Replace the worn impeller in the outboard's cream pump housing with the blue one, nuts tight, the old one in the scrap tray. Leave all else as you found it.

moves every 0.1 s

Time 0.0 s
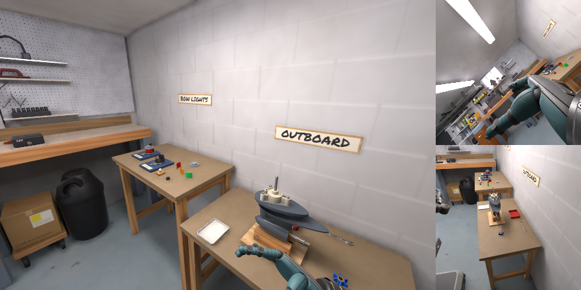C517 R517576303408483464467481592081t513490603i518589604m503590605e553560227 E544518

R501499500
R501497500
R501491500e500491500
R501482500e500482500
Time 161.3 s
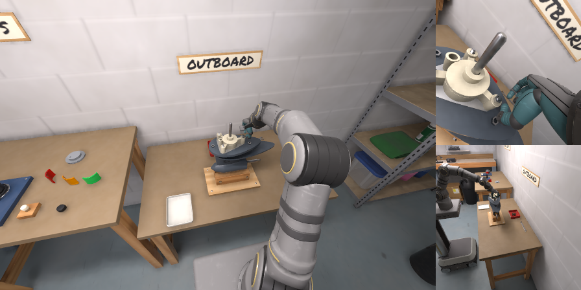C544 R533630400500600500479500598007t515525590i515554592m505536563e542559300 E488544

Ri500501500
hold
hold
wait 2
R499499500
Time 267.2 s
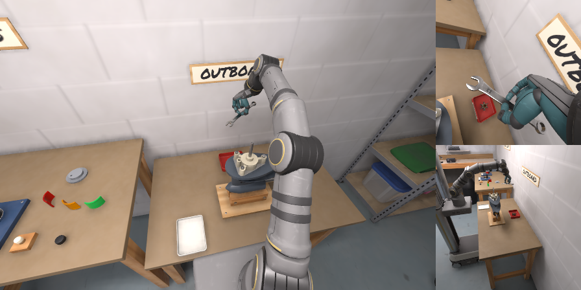C544 R524602401509598485440518578003t515527591i515548592m506538553e542569314 E488544

R498475511506522504500
R498475511507522504500
R497475511507522504500
R497474511507522504500
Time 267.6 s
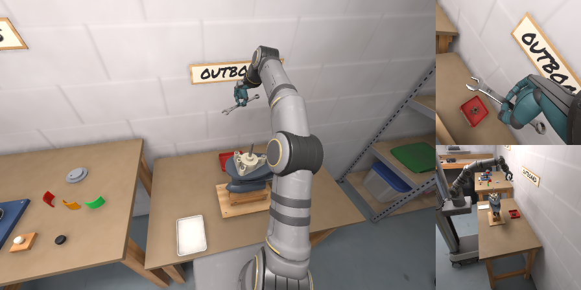C544 R523593405501600491463509592003t515527591i515548592m506538553e540567311 E488544

R497475511506522504500
R500478509506522504500
R504483506505522503500
R514494499504522502500
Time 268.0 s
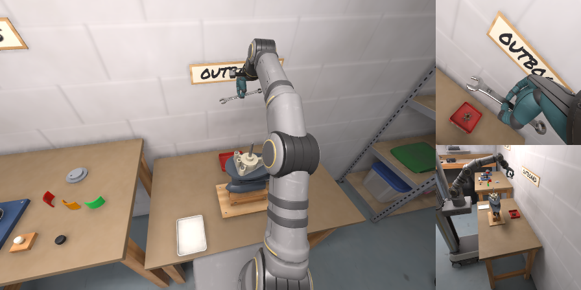C544 R523586408495600498488501599003t515527591i515548592m506538553e537565310 E488544

R523506493502522501500
R531515487501523500500
R534520485500523500500
R536522484500523500500
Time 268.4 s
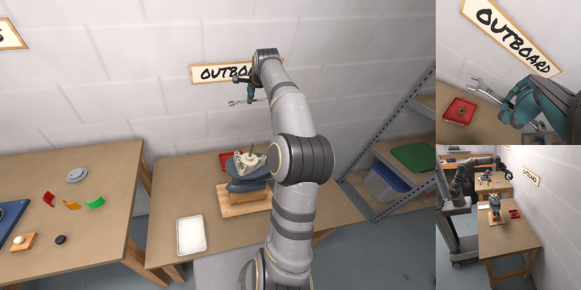C544 R533592404494600501516500599003t515527591i515548592m506538553e537559301 E488544

R536523484500523499500
R536522484500523499500
R534521484500522499500
R528517487499518499500
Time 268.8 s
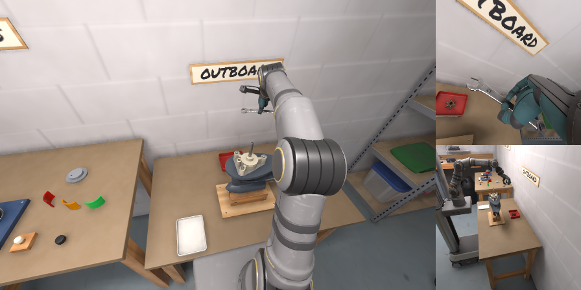C544 R545599399495600503542500591003t515527591i515548592m506538553e536555295 E488544

R520512491499513499500
R511506495
R505503498500503500500
hold
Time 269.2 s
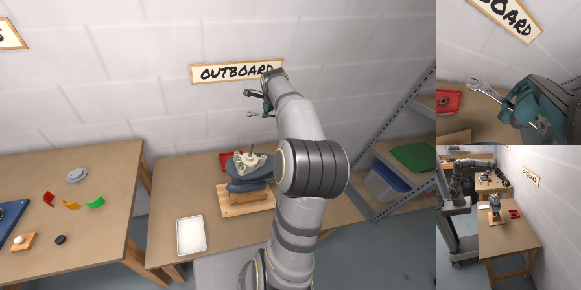C544 R549602397496600502550500587003t515527591i515548592m506538553e536555293 E488544

hold
hold
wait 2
B499496500
B496486499
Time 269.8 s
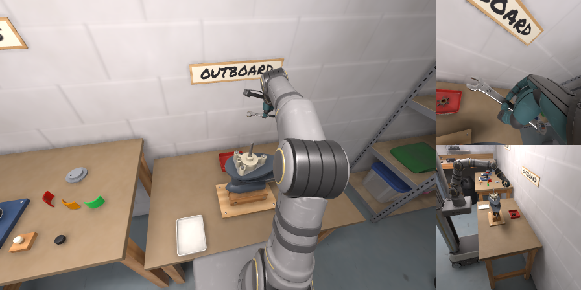C544 R550602397496600502550500587003t515527591i515548592m506538553e536555293 E488544

B492471498
B489458497
B486448497
B485443497
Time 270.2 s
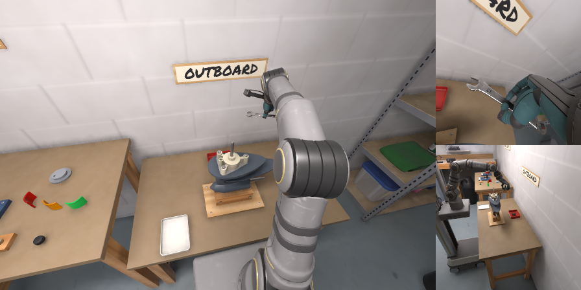C544 R550602397496600502550500587003t515527591i515548592m506538553e533555293 E488544

B485444496
B487450496
B489459497
B492472499
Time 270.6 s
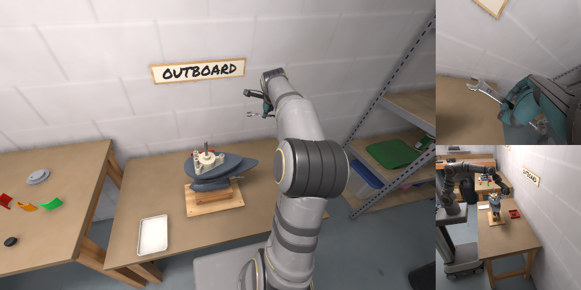C544 R549602397495600502550500587003t515527591i515548592m506538553e535555293 E488544

B496487500
hold
hold
hold
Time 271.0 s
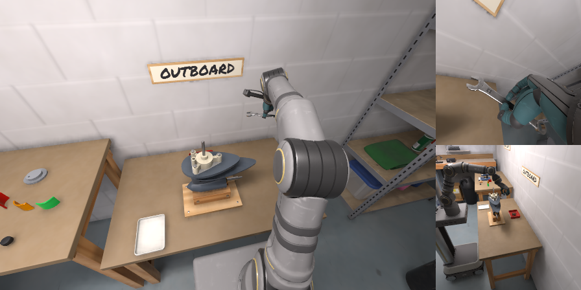C544 R549602397496600502550500587003t515527591i515548592m506538553e537555293 E488544

hold
hold
hold
R503505498500503500500
R506512496500507500500
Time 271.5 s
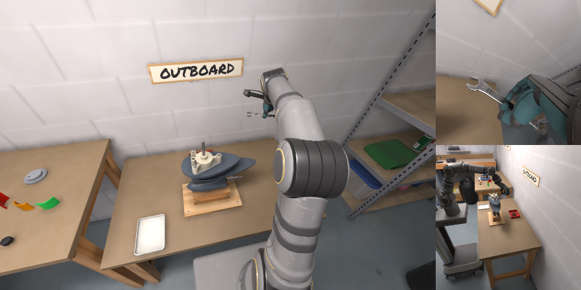C544 R550602397496600502550500586003t515527591i515548592m506538553e536555293 E488544

R510522492500512500500
R514531489499517499500
R517537486499520499500
R518540485499522499500
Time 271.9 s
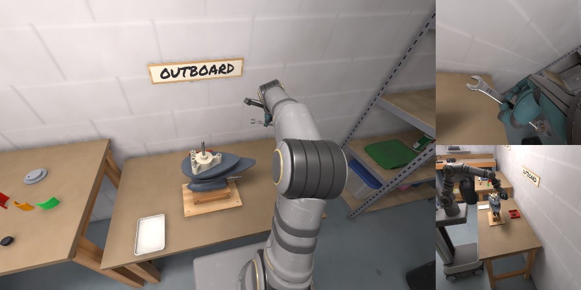C544 R554612393497600502565500576003t515527591i515548592m506538553e535555293 E488544

R518540484499523499500
R518541485499523499500
R519542486499522499500
R520543487500522499500
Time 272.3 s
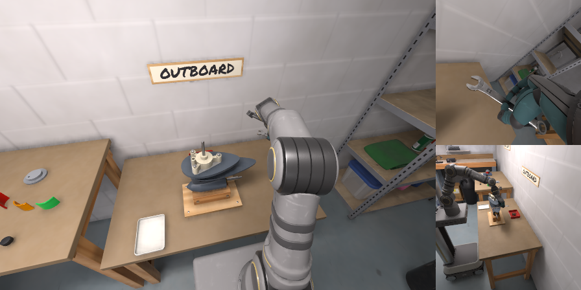C544 R561628387499600502585500553003t515527591i515548592m506538553e534556297 E488544

R522545488500523500500
R523546489499523500500
R524547490499523500500
R525548490499522500500
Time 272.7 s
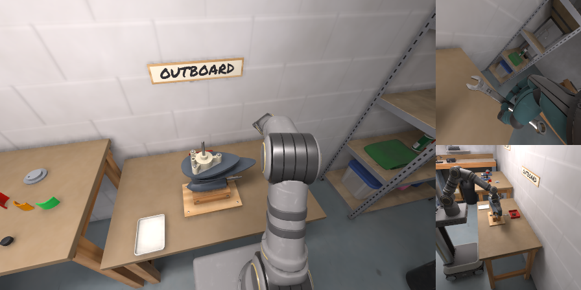C544 R568643384499600502595501531003t515527591i515548592m506538553e533560303 E488544

R525548490500522500500
R525548490500522500500
R524547490499523500500
R525547490499523500500
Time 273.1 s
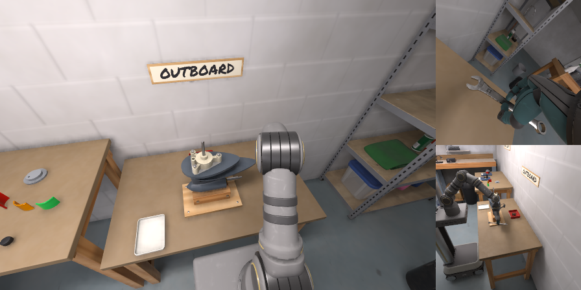C544 R577660381499600501600501504003t515527591i515548592m506538553e533568314 E488544

R525548490499523500500
R525548490500522499500
R525548490500522499500e514537525
R524547490500522500500
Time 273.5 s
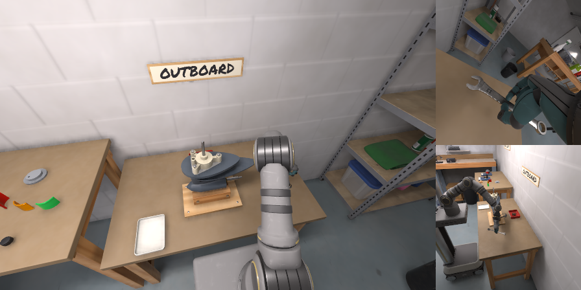C544 R585677377500600501597500477003t515527591i515548592m506538553e536581324 E488544

R524547490500522500500
R523545490499521500500
R519537492500517500500
R514526494500513500500
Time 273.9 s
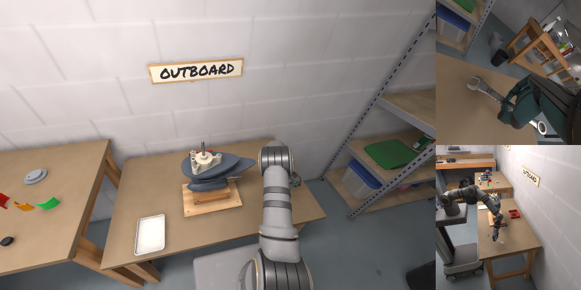C544 R593693374500600500588500453003t515527591i515548592m506538553e542595330 E488544

R507514497
hold
hold
hold
R500502500
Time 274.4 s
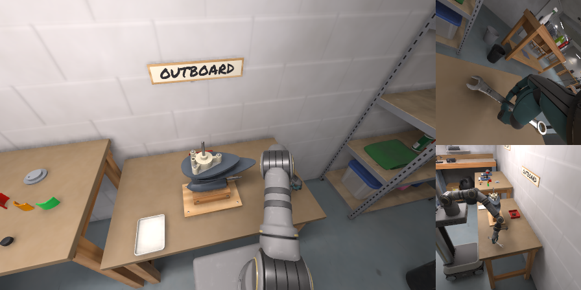C544 R595696373500600500585500448003t515527591i515548592m506538553e544599331 E488544

R500506500
R500512500
R500517500
R500518500
